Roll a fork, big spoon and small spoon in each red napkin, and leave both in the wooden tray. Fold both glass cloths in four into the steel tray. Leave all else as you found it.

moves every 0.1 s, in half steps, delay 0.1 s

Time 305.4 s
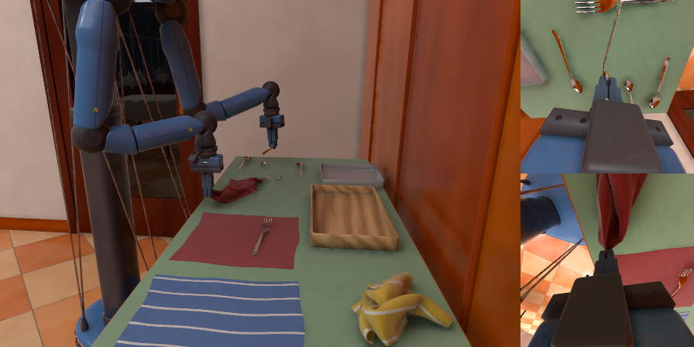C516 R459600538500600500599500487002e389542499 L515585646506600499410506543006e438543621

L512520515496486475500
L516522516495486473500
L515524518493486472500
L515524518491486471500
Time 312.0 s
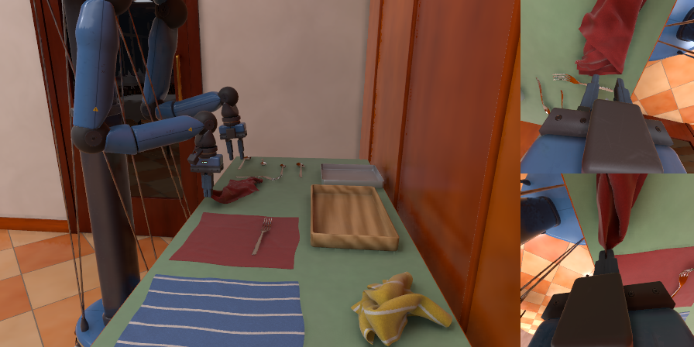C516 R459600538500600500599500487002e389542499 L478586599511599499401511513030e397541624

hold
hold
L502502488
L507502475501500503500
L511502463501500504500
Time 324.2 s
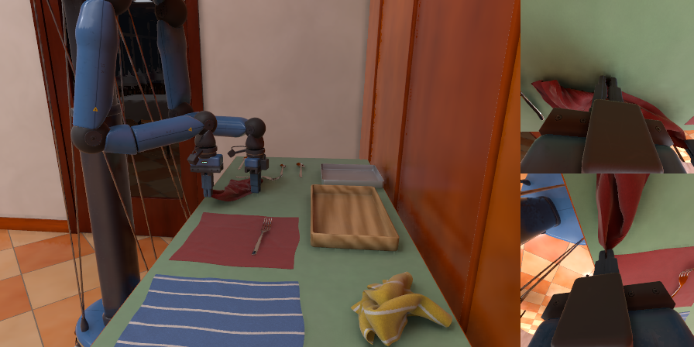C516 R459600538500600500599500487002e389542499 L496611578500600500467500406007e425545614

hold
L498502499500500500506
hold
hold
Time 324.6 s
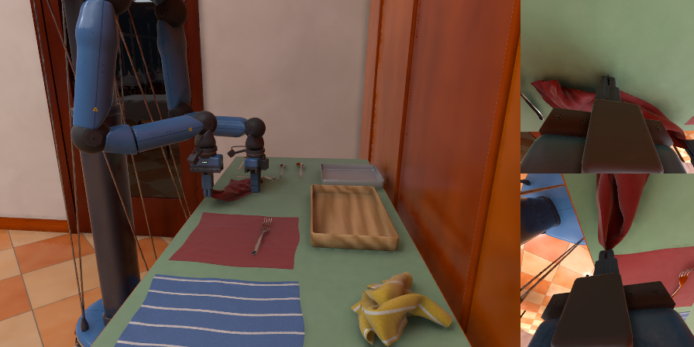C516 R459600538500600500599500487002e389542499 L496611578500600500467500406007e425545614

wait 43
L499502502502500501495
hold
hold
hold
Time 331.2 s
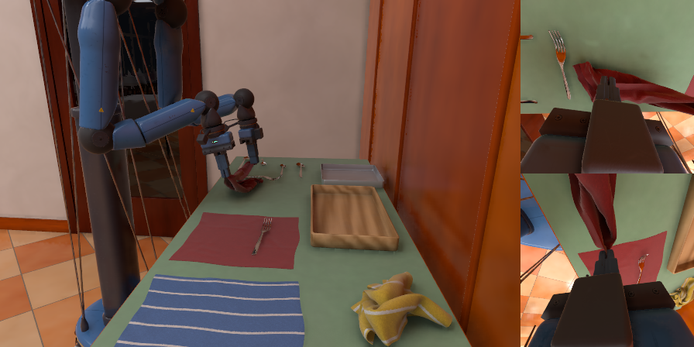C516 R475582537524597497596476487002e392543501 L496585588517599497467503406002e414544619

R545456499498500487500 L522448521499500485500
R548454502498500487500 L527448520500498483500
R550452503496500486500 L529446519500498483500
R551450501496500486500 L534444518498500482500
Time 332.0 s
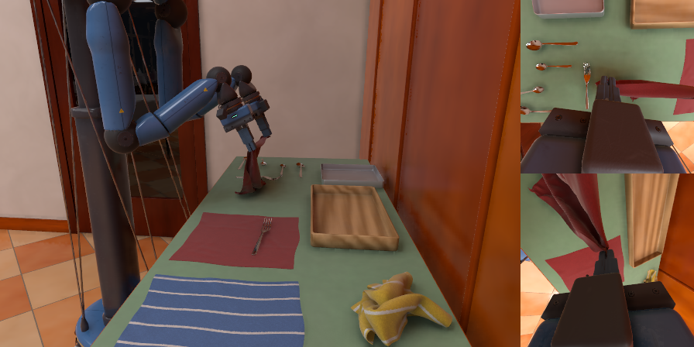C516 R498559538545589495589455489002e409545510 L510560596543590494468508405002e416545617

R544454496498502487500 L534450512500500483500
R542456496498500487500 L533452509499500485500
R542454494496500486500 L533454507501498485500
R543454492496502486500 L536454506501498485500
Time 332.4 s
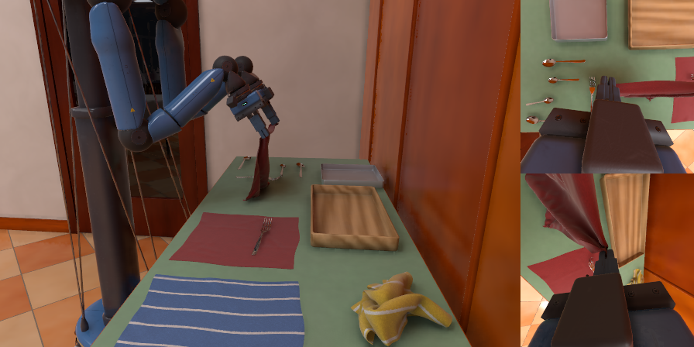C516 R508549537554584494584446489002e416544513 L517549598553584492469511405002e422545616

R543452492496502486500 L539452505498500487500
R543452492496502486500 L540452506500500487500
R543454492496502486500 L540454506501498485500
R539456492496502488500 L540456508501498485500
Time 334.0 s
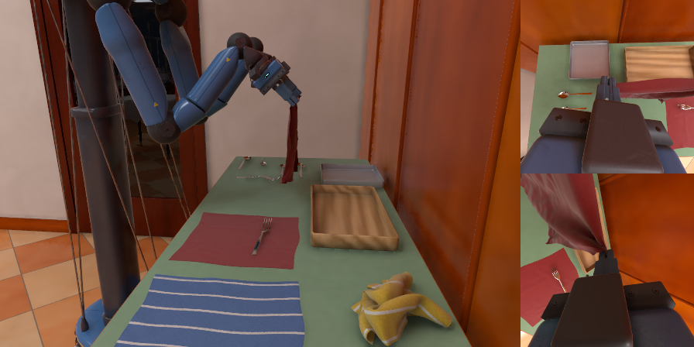C516 R528527536570571492570429491002e433541519 L536527598570571489471513405002e440543613

hold
hold
R503512492 L504512506
R506524494499504504500 L507524505503498503500
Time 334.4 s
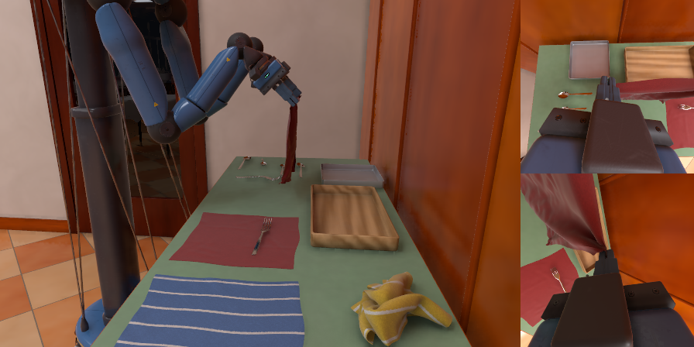C516 R528528536570571492570429491002e432541519 L536528598570571489471513405002e440543613

R510532495500504506500 L512534502504498506500
R514538496500502506500 L515540501504498506500
R514542496498502506500 L515542499504498506500
R513544498500502506500 L511542498504498508500
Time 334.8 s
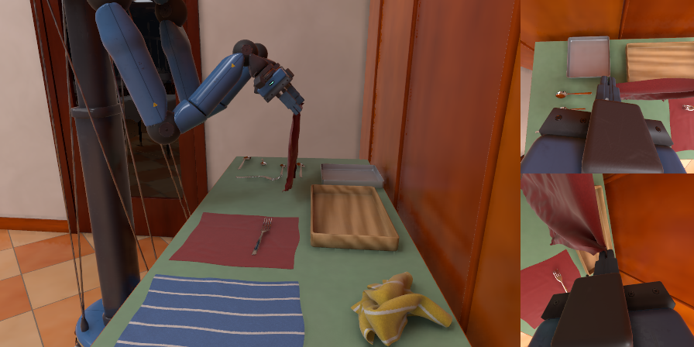C516 R531535537568573492573432490002e432541519 L539535597567573490471513405002e439543613

R510542497500502506500 L509540499502498507500
R505538498500500506500 L504538499502500505500
R494534500500500506500 L497534503502500505500
R485528499500502506500 L488530504502498505500
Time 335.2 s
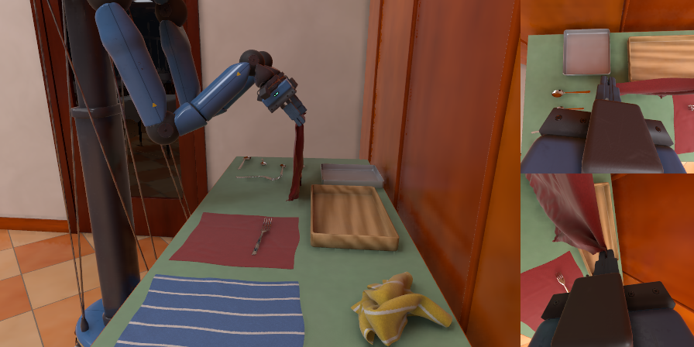C516 R533543537564576492576435490002e432541518 L541543597564576491471513405002e438543613

R474526502 L475528504501498504500
R465526503499500504500 L466524505501500504500
R459524503501500504500 L459522507502500505500
R456524504501500504500 L455524508502500505500
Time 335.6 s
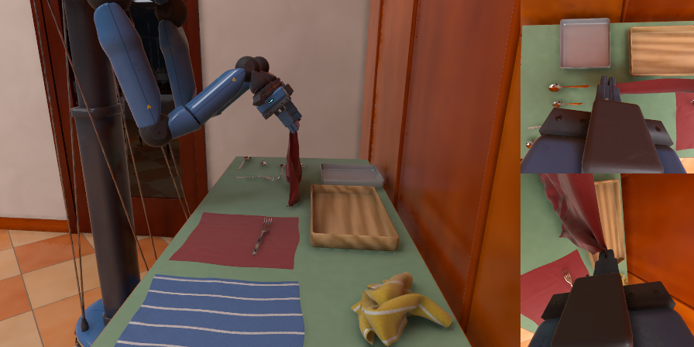C516 R526549538561579493578438490002e426543516 L534549598561579491471512405002e431544614

R456528504500502506500 L455528508502500505500
R456530504500502506500 L458530506502500505500
R457532502500500506500 L459532507502500507500
R457536502499500508500 L459536507501498509500
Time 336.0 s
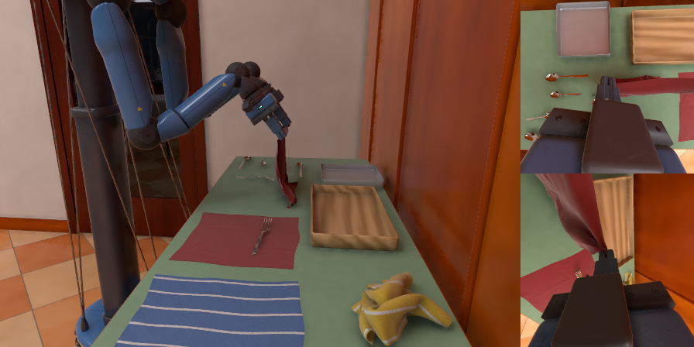C516 R517555539558581493580441489002e418544514 L525555599558581492470512405002e421545616

R456540504501500509500 L458540506501498509500
R456542504501500509500 L457542508503500510500
R454544503500502511500 L455544508503500510500
R454546503500502511500 L455546508502500511500
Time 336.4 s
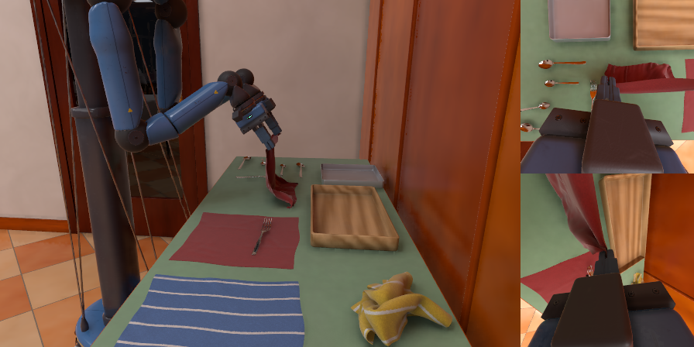C516 R509563540554584494583446489002e412545512 L517563600553584493470511405002e414544617

R454546505500500511500 L455546508502500511500
R452548504500500511500 L455548508503500510500
R453548502500500511500 L455548508503500510500
R454548503500500511500 L453548507503498510500
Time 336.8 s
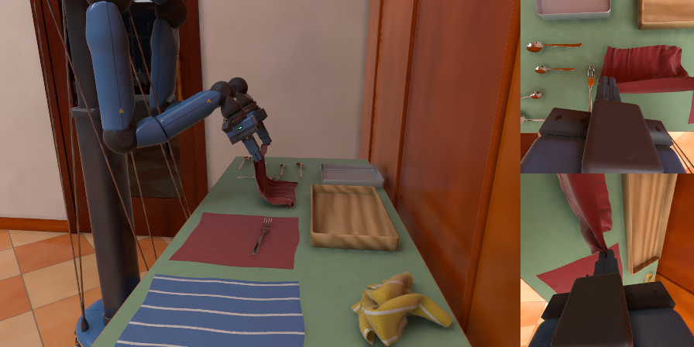C516 R498574541546588494588453488002e404545507 L506574601546589493468509406002e403543620

R454550505500500511500 L453548507501498509500
R453550502501500509500 L453550507501500509500
R453552502501502509500 L453552507503500510500
R452554504501502509500 L453552507503500510500
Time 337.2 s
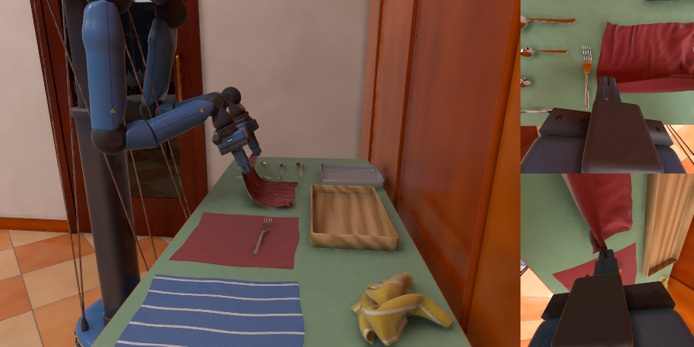C516 R488584543541591495590459488002e398544503 L496584602540591495469508405002e395540622

R452552504499500508500 L453552507501500509500
R454550503499500508500 L455552508502500507500
R457546502499500508500 L459546509502500505500
R459544503500500506500 L459542507501500504500
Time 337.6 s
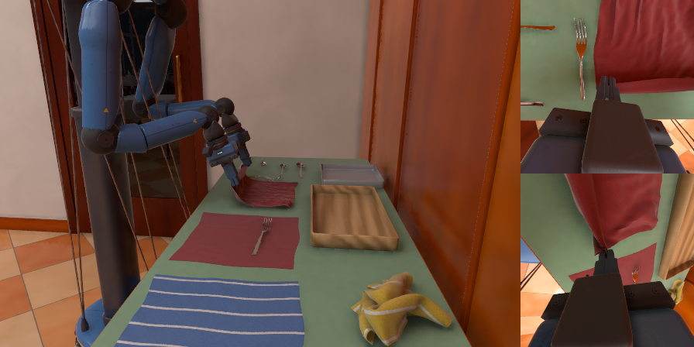C516 R480594544536593495592463488002e395543500 L488594604536593495468507406002e389538623

R461540501501500504500 L462538506501500504500
R464536500501500504500 L466534505502500505500
R464532500501500504500 L466534505
R466532501501500504500 L466532505501500503500
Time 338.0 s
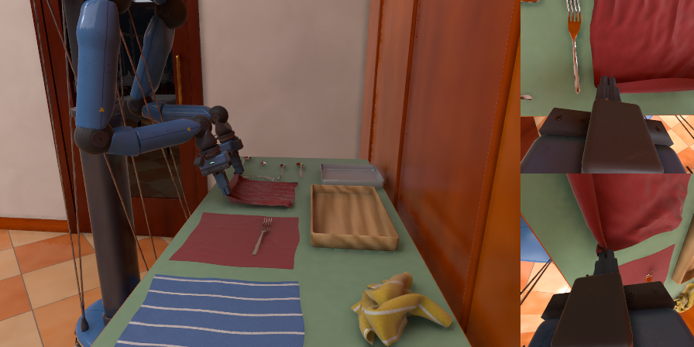C516 R472602545534594496593466488002e392543496 L480602605533594496468507406002e384536624

R470528502 L468528506501500504500
R472524501499502504500 L473524505
R475522500 L477520505
R482518498 L482516504
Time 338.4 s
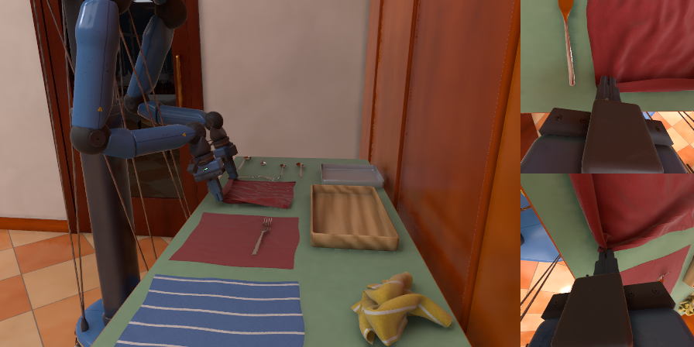C516 R467607546532595496594468487002e391542494 L474607605531595495468506406002e381534626

R488510498499500502500 L489510502
hold
L497502501501500503500
hold
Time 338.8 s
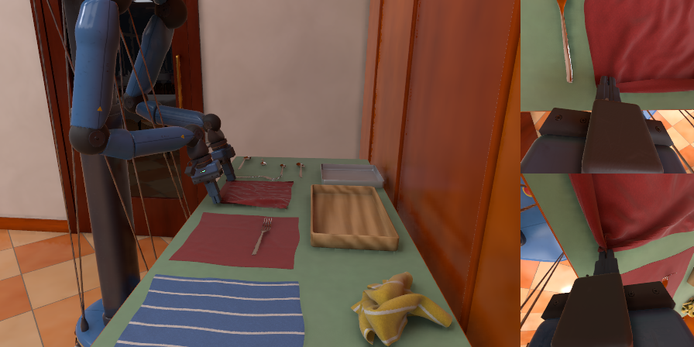C516 R465609546531595496594468487002e391542493 L473609606531595495468506406002e379533626

hold
R497502497499500502510 L499502502500500500510
R497502497499500502507 L499500502500500500507
L497500501
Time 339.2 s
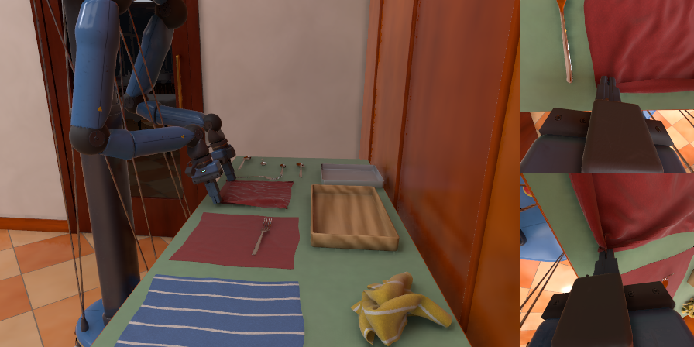C516 R465609546531595496594469488002e390542493 L473609606531595495468506406002e379533626

R497500497 L497500501502500501500
R499500497500500500500
hold
R498500499500500500497 L500500500500500500497
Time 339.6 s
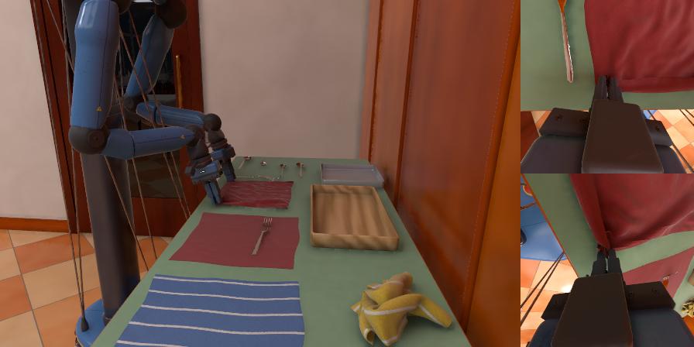C516 R465609545531595496594469488008e390542492 L473609606530595496468506406008e379533626

hold
R500500500500500500506 L500500500500500500506
hold
hold
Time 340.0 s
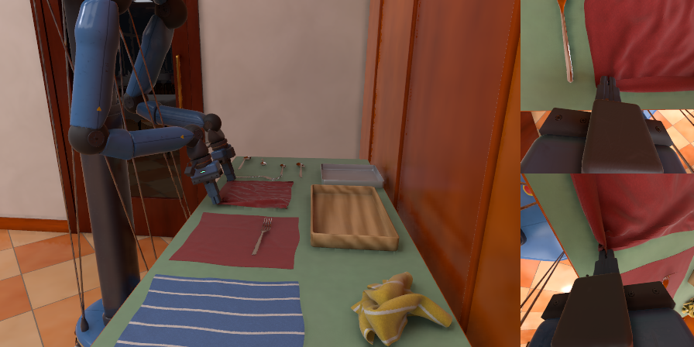C516 R465609545531595496594469488002e390542492 L473609606530595496468506406002e379533626

hold
hold
hold
R500500500500500500508 L500500500500500500508
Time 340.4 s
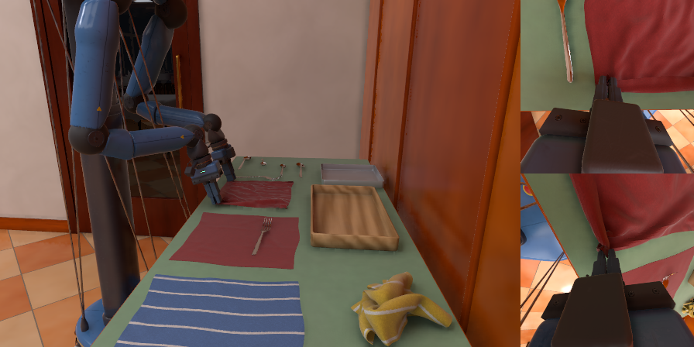C516 R465609545531595496594469488007e390542492 L473609606530595496468506406006e379533626

R500498500
R500498500500500500507 L500498500500500500508
R499498497
R499496497 L500496500
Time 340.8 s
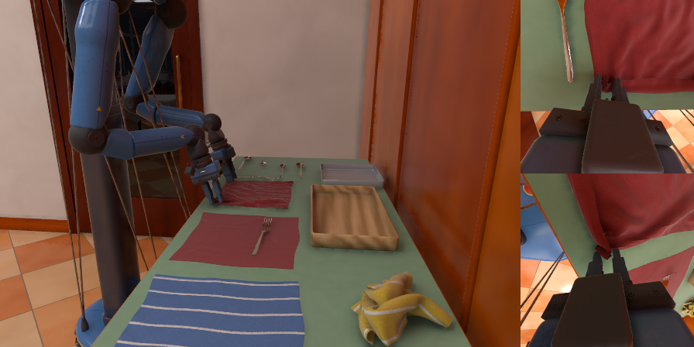C516 R465609545531595496594469488022e390541492 L473609606530595496468506406022e379533626

R501490498 L500490500
R501484498 L501484498
R499476497 L501478498
R499472496 L502472501
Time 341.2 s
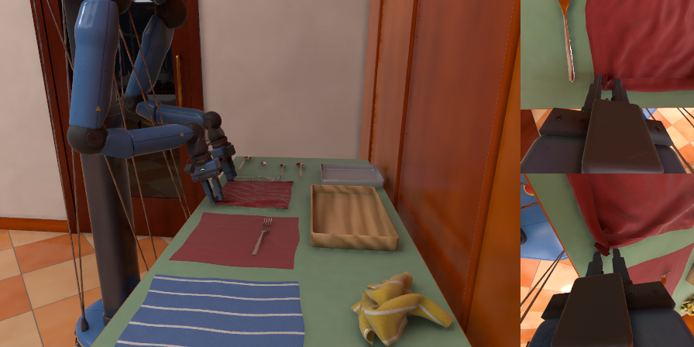C516 R465606545531595496594469487022e390541492 L473606606530595496468506406022e379533626

R501472496 L504470501
R503474499 L504472499
R504478499 L505478498500502500500
R506480500 L507482498502504501500
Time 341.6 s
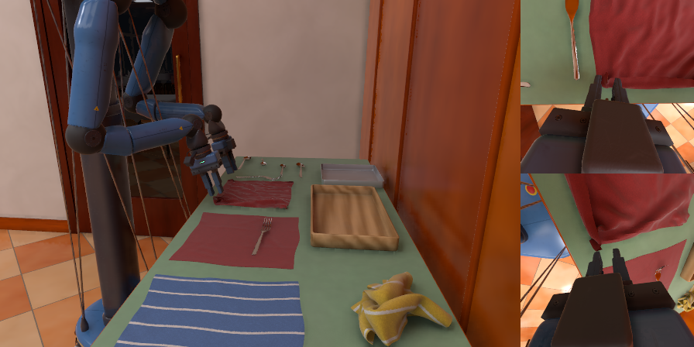C516 R465599544531595496594469488022e389541492 L474599605531595496467506406022e379533626

R506482500499500502500 L508484496504508501500
R509484499 L510484495504512501500
R513484500501500503500 L513484494504514501500
R513484500501500503500 L513484492506518502500
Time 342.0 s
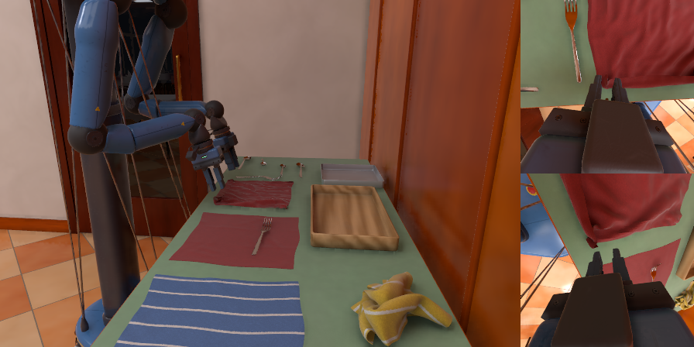C516 R467596544530595496595470488022e389542493 L476596605529595496461508408022e380534626

R515484499501500504500 L514484490508522503500
R517486500501500504500 L516484491508524503500
R519486500501500504500 L516486491507526505500
R517486500501500504500 L517486489509528505500
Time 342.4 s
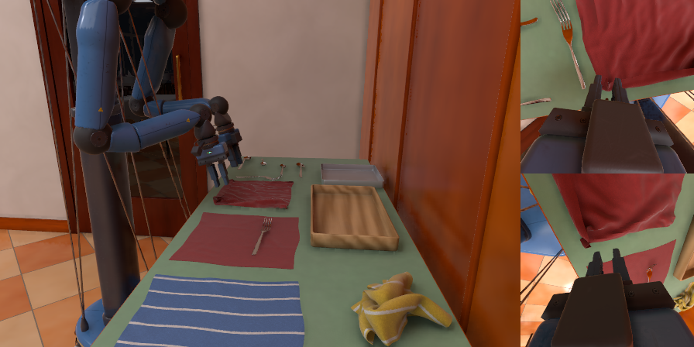C516 R471592544526596497596474487022e392543498 L479592602526596496443512419022e387537626

R520486498501500504500 L517486487509530505500
R522486499500500506500 L517488487509532505500
R522486499500500506500 L517488487509534505500
R522488499501500504500 L519488488509534505500
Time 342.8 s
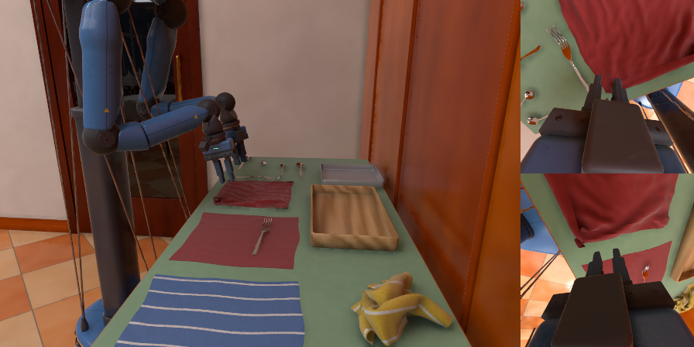C516 R475589544522598498597478487022e396544502 L483589599522598497424515436022e394540624

R522488499500500506500 L520488486507534505500
R522488499500500506500 L520488486507534505500
R522490499501500504500 L519488488507534505500
R520490498501500504500 L517490487507534505500
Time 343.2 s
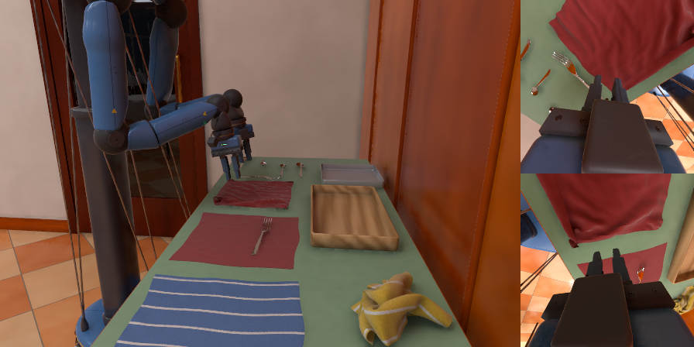C516 R480587544518598498597482487022e400544505 L487587597518598497411515457022e400542623

R521488501500500506500 L517490487507532505500
R519490500502500507500 L517490487507532505500
R519492500502500505500 L517490489505532504500
R517492500501502504500 L515492488504530506500
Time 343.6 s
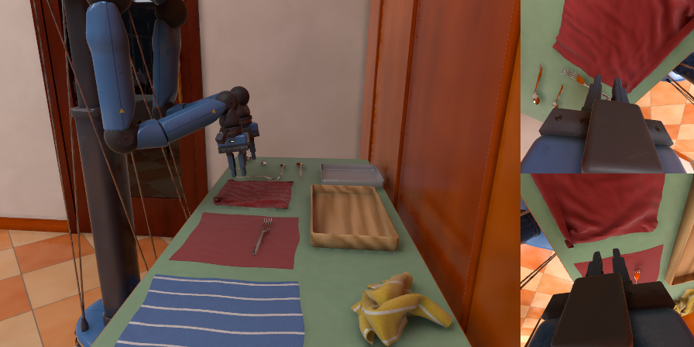C516 R484585544513599499598487487022e407545509 L491585594514599498402513485022e410544620

R517492500499500504500 L514492490504526506500
R515492499501500504500 L513492492503524503500
R513492500 L512494491501522503500
R511494500499500502500 L510494491501518503500
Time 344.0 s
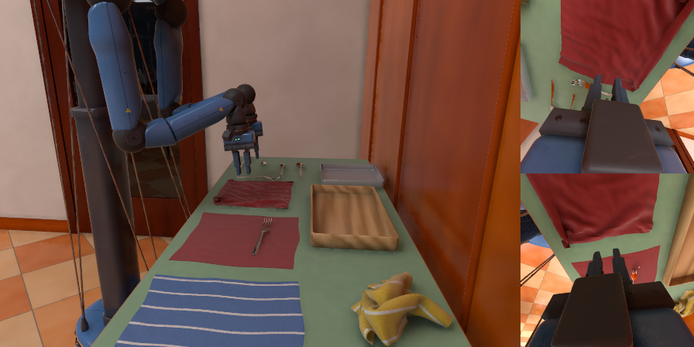C516 R488583544510599499599490487022e412545511 L494583592510599498401510504022e415544618

R509496499499500502500 L506494494503514503500
R506496500501500503500 L506496496502512501500
R504498499
L500498500500502500500
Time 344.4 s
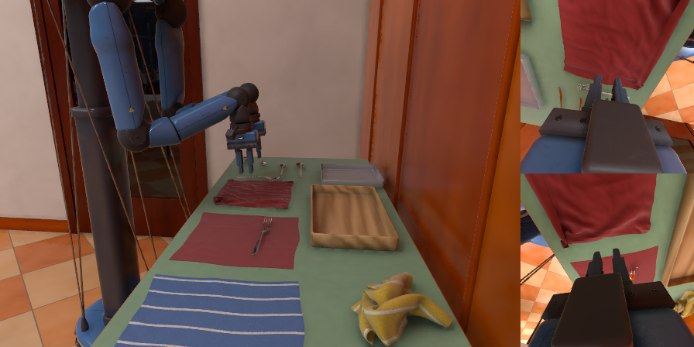C516 R490582543509600500599491487022e414544512 L496583591509600499401509513022e418545618

hold
L500500500
R500500500500500500507 L502502501500500500506
R508510501499500502500 L509512505499500502500
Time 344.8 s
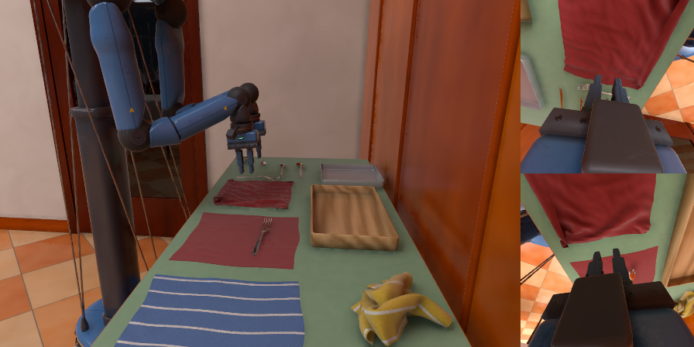C516 R490583543509600499599491487022e414544512 L496583591509600499401509513022e418545617

R518522502499500504514 L519524511501500504513
R527532503501500504500 L528532516501500504500
R531540502501500504511 L534538518501500504519
R535544504501500504500 L535544521502500505500
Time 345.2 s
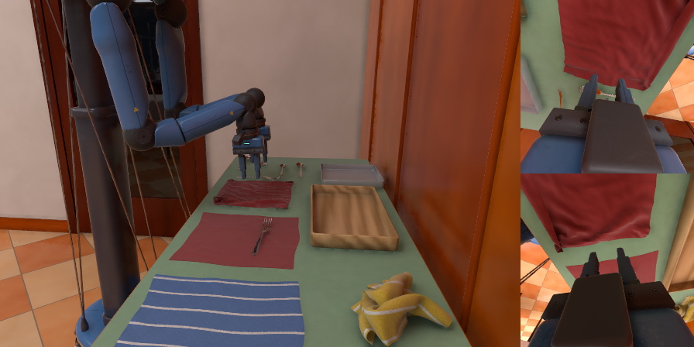C516 R494588544506600499599494487042e417544513 L500588593506600499401506513042e421545616

R535548504502500507507 L537548521502500505507
R531546502 L536548519501500504500
R529544502501500504507 L532544518501500504507
R523540502 L523538514
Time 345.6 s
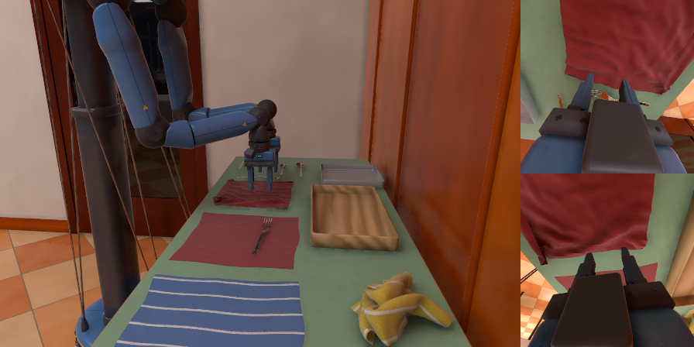C516 R501599544501600500599499487056e425543516 L509599598501600500401501513055e429545615

R515534501 L516534510499500502500
R506530500500500500500 L509530505
R503528499 L503526503
R503524499 L502524501
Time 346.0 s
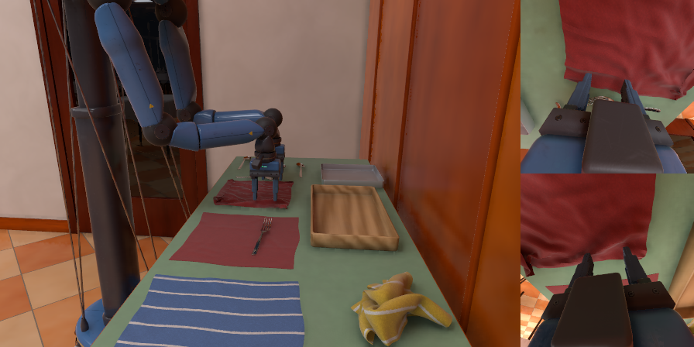C516 R504608545500600500599500487056e430541517 L512608600499600499401500513056e433544614

R502522501 L502522501
R500516500 L502518501
R500510500 L501510503
L499504504
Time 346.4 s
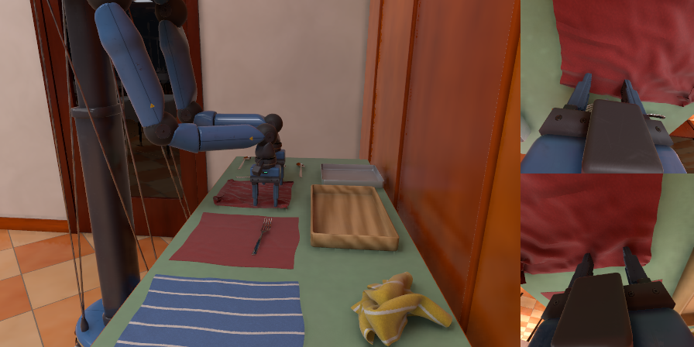C516 R505611544500600500599500487056e430541518 L512611600500600499401500513056e434544614

R499502497 L499502504
R499502496 L501502504
R500502494 L500502506
R499502491 L499502508
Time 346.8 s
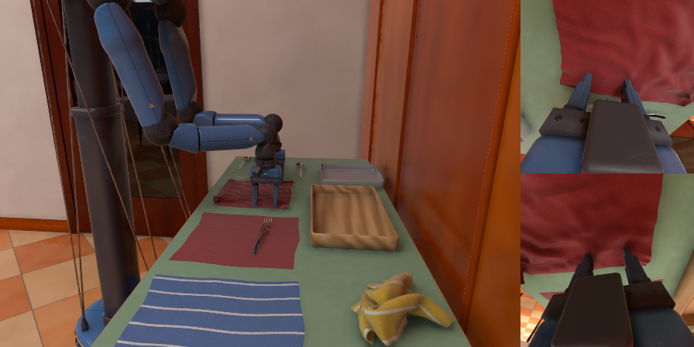C516 R505611544500600500599500487056e430541517 L512611601500600499401500513056e434544614

R499502491 L501502509
R499502491 L502502507
R499502491 L500502506
R498502493 L500502506
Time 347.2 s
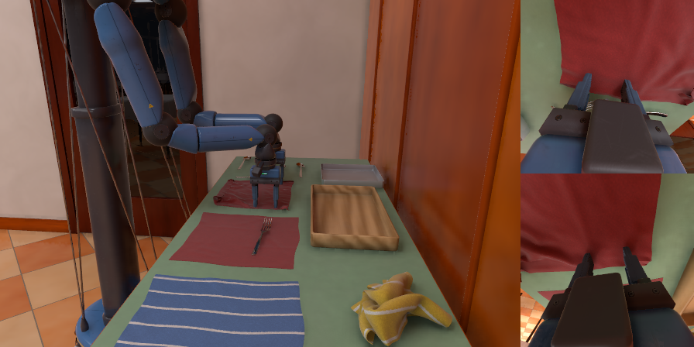C516 R505611542500600500599500487056e430542517 L512611602500600499401500513056e434544614

R498502495 L500502506
R498494495 L501496504
R499488496 L501488504
R501482498 L499482502
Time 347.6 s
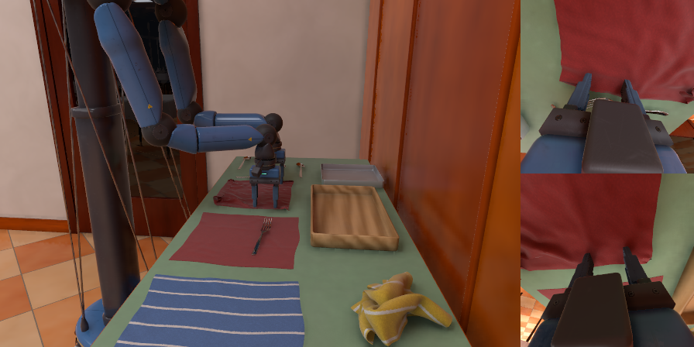C516 R504611541500600500599500487056e429542517 L513611603500600499401500513056e434544614

R498482499 L498480499
R498488499
L500496500
hold
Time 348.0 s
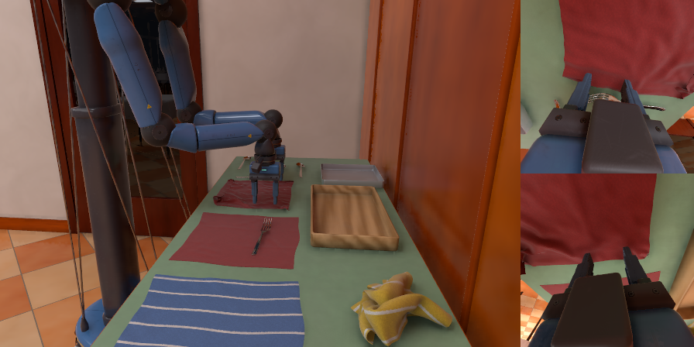C516 R504608541500600500599500487056e429542516 L512608603500600499401500513056e433544614

hold
R501488498 L499488502500492500500
R499476496 L495474502500486500500
R498468493 L492466504500480500500
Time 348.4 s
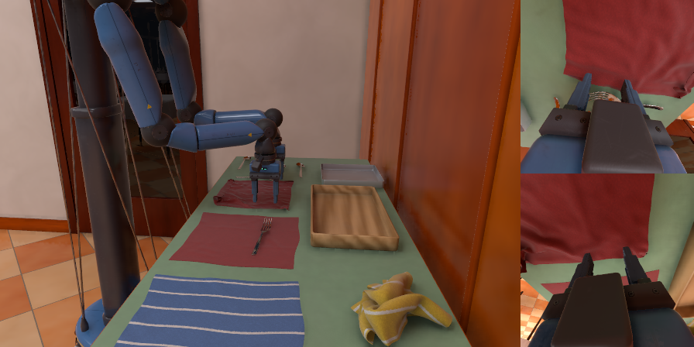C516 R504605541500600500599500487056e429542516 L512605604500600499400500508056e433544614

R498466493 L492464506500476500492
R499466491 L491468507502474501500
R498470489 L491474507502474501500
R498476489 L494484506500474500500
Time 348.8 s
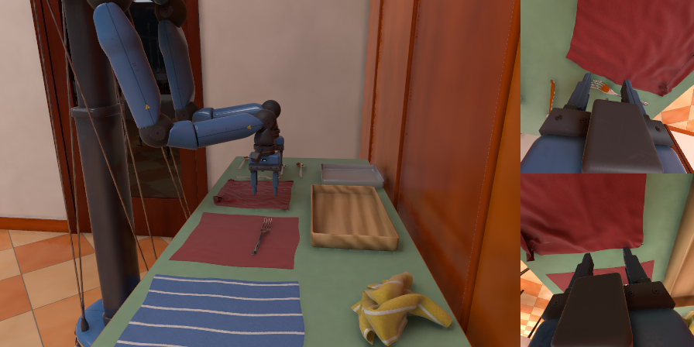C516 R504598539500600500599500487056e428542515 L510598605500600500401500488056e431544615

R498482487500500500495 L493490508500474500500
R497484484 L490492509500472500500
R493484483 L490492509500468500496
R494484481 L490494509500466500500
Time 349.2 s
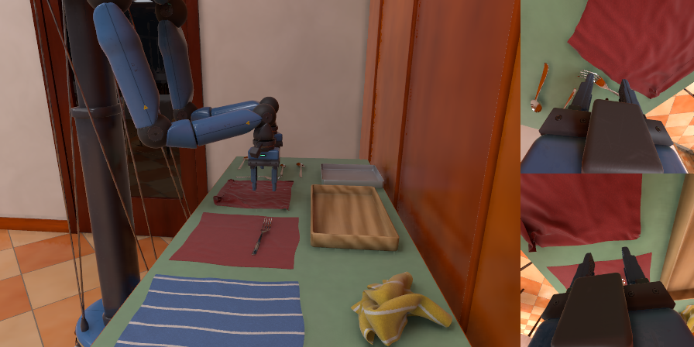C516 R503594536500600500599500487051e427542515 L509596607500600500405500470044e430544615

R492484480500500500495 L490494511500466500500
R493484478 L490494511500466500500
R493486476 L490494511500466500500
R492488476 L489494513500464500500
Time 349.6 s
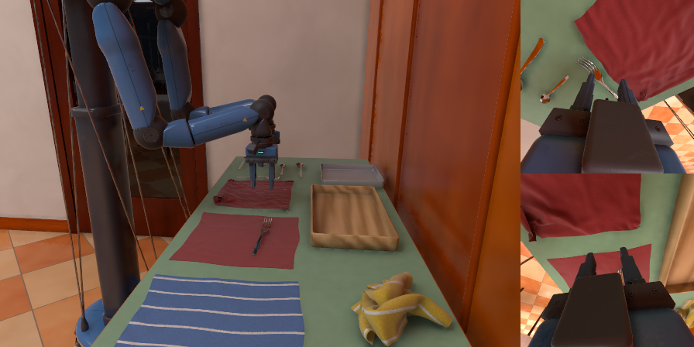C516 R502590530500600500599500487046e424543513 L506595609500600500418500443044e427545616

R492488476500500500496 L489496513500464500496
R490488475 L490496511500464500500
R490488475 L490496511500466500500
R492490476 L489496513500466500500
